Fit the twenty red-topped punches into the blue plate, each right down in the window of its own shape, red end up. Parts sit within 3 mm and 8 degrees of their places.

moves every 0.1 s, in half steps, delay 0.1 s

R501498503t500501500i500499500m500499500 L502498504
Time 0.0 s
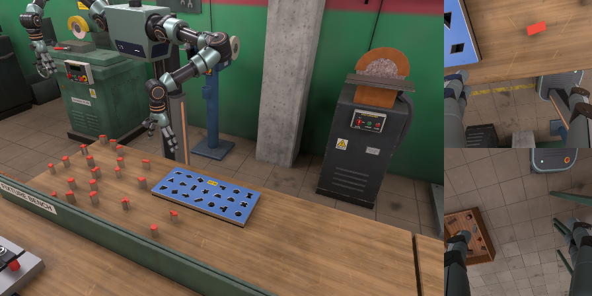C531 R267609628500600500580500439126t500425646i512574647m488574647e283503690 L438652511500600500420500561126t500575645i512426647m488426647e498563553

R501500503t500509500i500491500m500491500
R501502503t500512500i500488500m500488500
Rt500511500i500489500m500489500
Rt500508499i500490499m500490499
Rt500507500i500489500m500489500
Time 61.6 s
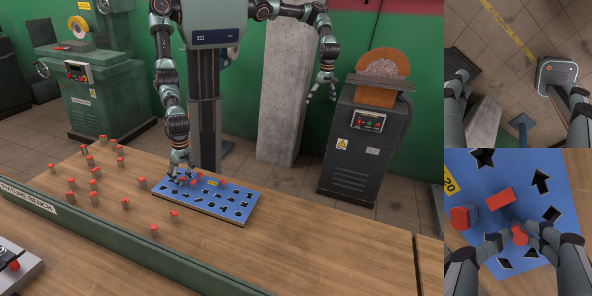C531 R464668469500600497427498432018t500482645i512517647m488518646e442598546 L623632583500600500406500467126t500575645i512426647m488426647e622544657

R483448504500498500500
R460452508500496500500
R423470513502492501500i500504500
R394492519503490499500
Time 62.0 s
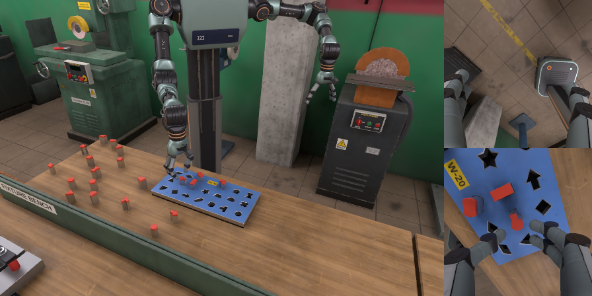C531 R459658469500600497428498431034t500474645i512525647m488525646e436600549 L623632583500600500406500467126t500575645i512426647m488426647e622544657

R377500522503486499500
R375500523501486498500
R372498524500486500500
R375498523500486500500
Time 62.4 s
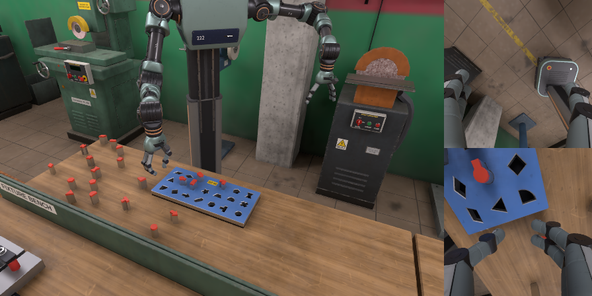C531 R438658473500600498434499425035t500473645i512526647m488525646e421602552 L623632583500600500406500467126t500575645i512426647m488426647e622544657

R374498525502486501500
R376498524503488499500
R375498523503486499500
R375500523502486501500
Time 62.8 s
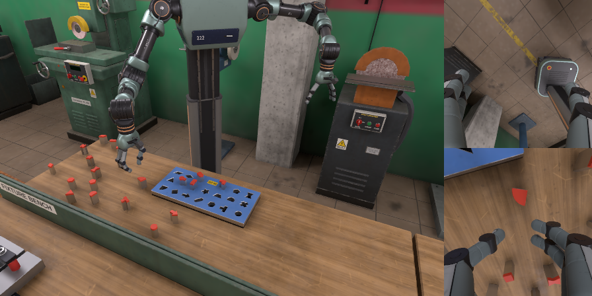C531 R409657478500600499442500418035t500473645i512526647m488525646e395595558 L623632583500600500406500467126t500575645i512426647m488426647e622544657

R376500524500486500500
R376498524500488500500
R382498523500488500500
R411504517500490500500
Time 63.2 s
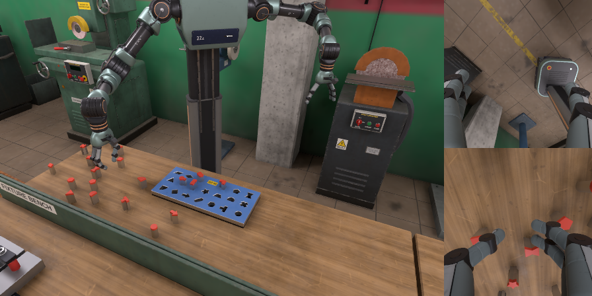C531 R386658482500600500450500414035t500473645i512526647m488525646e383588561 L623632583500600500406500467126t500575645i512426647m488426647e622544657

R443510512500494500500
R474512507
R491504504
hold
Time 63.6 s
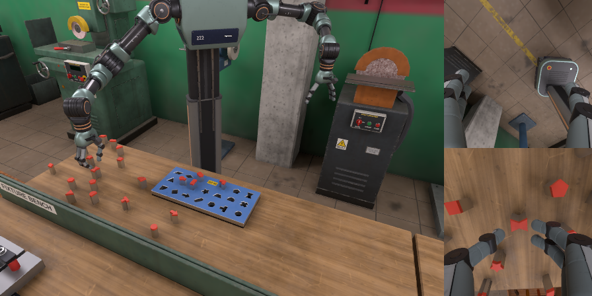C531 R373660485501600500454500411035t500473645i512526647m488525646e379584562 L623632583500600500406500467126t500575645i512426647m488426647e622544657

hold
hold
hold
R500508500502498501500
R502518501502496501500
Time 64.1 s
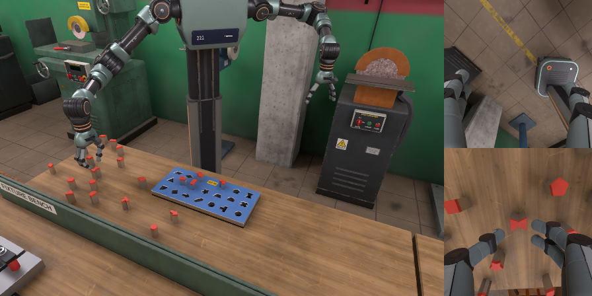C531 R373660485500600500454500411035t500473645i512526647m488525646e378584562 L623632583500600500406500467126t500575645i512426647m488426647e622544657

R502534501
R500542500t500504500i500495500m500496500
R501540503
R499526502t500505500i500495500m500496500
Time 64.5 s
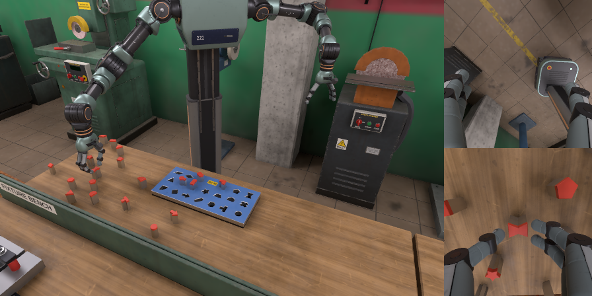C531 R373667484500600501455501411032t500475645i512524647m488524646e384588560 L623632583500600500406500467126t500575645i512426647m488426647e622544657

R499512502t500504500i500495500m500496500
Rt500504500i500495500m500496500
R501498503t500499500i500499500m500496500
Rt500503499i500497499m500498500
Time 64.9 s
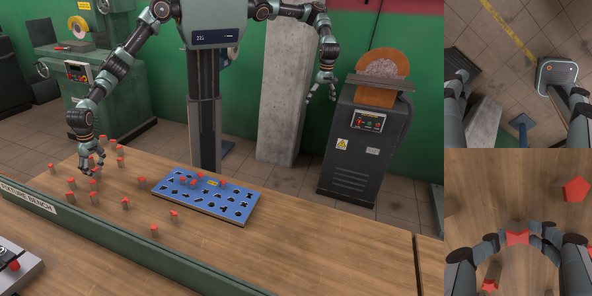C531 R373670484500600501455501411025t500478646i512520647m488521647e385588559 L623632583500600500406500467126t500575645i512426647m488426647e622544657

Rt500508497i500494497m500496498
Rt500512496i500492497m500494498
hold
Rm500493498
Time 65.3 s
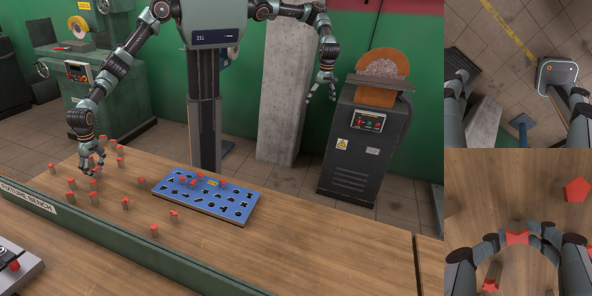C531 R373670484500600501455501411024t500479645i512519646m488520646e385588559 L623632583500600500406500467126t500575645i512426647m488426647e622544657

Ri500492498
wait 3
R497498501
hold
R497496501
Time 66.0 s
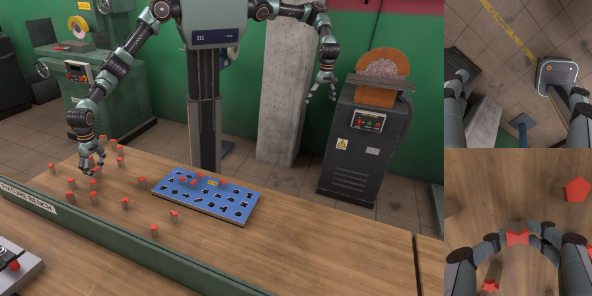C531 R373670484500600501455501411023t500479645i512519647m488520646e385588559 L623632583500600500406500467126t500575645i512426647m488426647e622544657

hold
hold
hold
R501482503500490500500
R501464503500482500500
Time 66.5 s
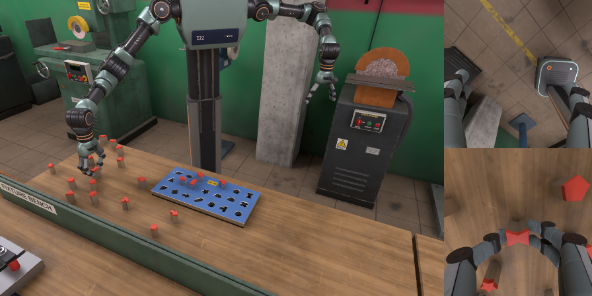C531 R373670484500600501456501410023t500479645i512519647m488520646e385588559 L623632583500600500406500467126t500575645i512426647m488426647e622544657

R498438503500482500500
R500420504498486499500
R498426503500492500500
R501446503500496500500
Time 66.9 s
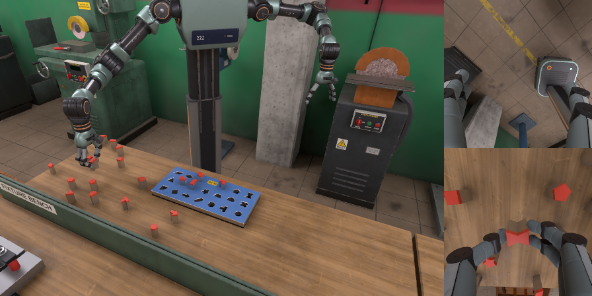C531 R372655484499600500467500406023t500479645i512519647m488520646e377582563 L623632583500600500406500467126t500575645i512426647m488426647e622544657

R502474501
hold
hold
hold
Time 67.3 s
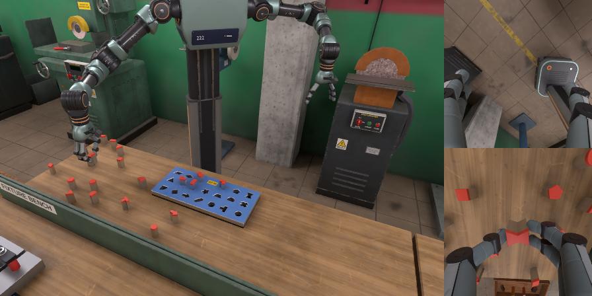C531 R373652484499600501467500405023t500479645i512519647m488520646e375581563 L623632583500600500406500467126t500575645i512426647m488426647e622544657

hold
hold
R500496504
hold
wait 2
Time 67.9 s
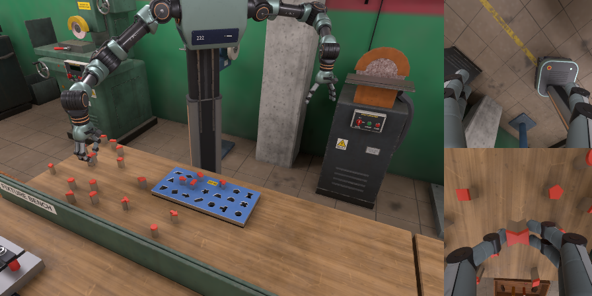C531 R373652484500600501467500405023t500479645i512519647m488520646e375581563 L623632583500600500406500467126t500575645i512426647m488426647e622544657

B503502500
B511506500
B523513500
B535520501
B545526501
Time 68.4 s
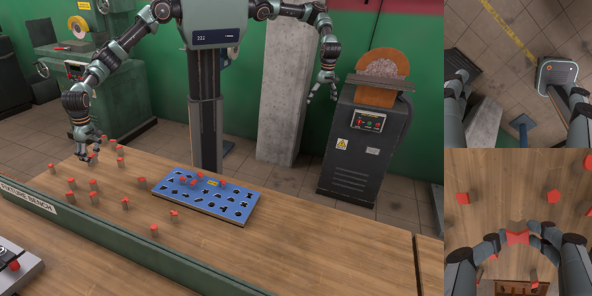C531 R376652481500600500467500405023t500479645i512519647m488520646e382581557 L627631580501600500406500467126t500575645i512426647m488426647e629545651

R511498493 B552530501
B556532500
B557533500
B555531500
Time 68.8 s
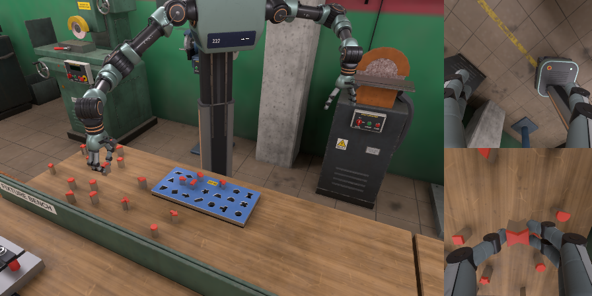C531 R397652463499600501468500405023t500479645i512519647m488520646e402581540 L647632562500600500406500467126t500575645i512426647m488426647e648545635

B550529501
B541524501
B531518500
B520511500
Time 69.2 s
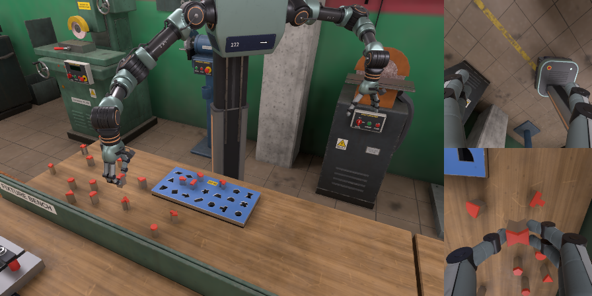C531 R413653449499600501468501405023t500479645i512519647m488520646e415580529 L663633549500600501406500467126t500575645i512426647m488426647e661544624

B508505500
hold
hold
hold
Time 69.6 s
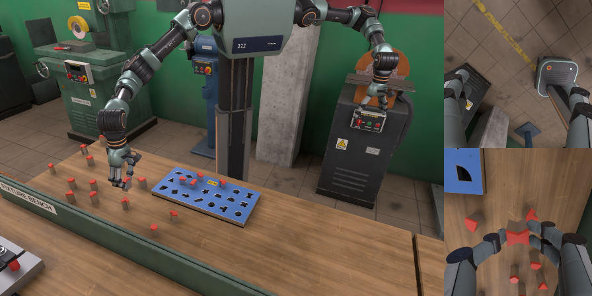C531 R418652446499600501468500405023t500479645i512519647m488520646e419580525 L668632545500600500406500467126t500575645i512426647m488426647e666544620

hold
hold
hold
hold
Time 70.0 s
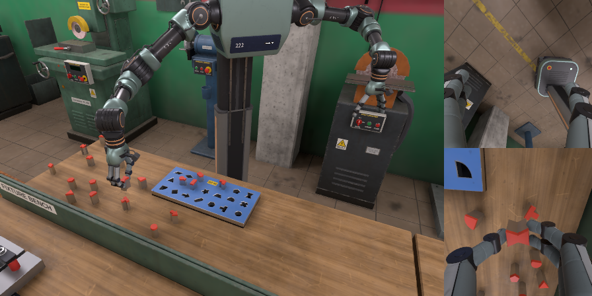C531 R417652446499600501468500405023t500479645i512519647m488520646e420581524 L667632546500600500406500467126t500575645i512426647m488426647e665545620

hold
R500496504
R510496504
R527498503
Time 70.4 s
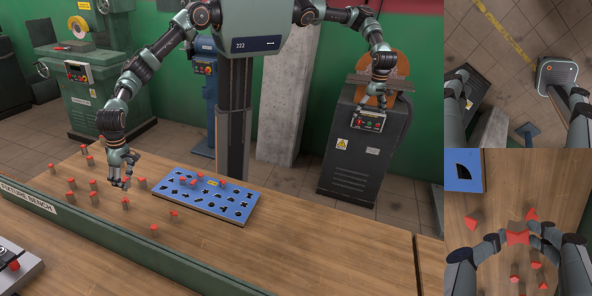C531 R417652446500600500468500405023t500479645i512519647m488520646e419581525 L667632546500600500406500467126t500575645i512426647m488426647e666544620

R562498503500502500500
R594498505500504500500
R615496508500506500500
R626496510
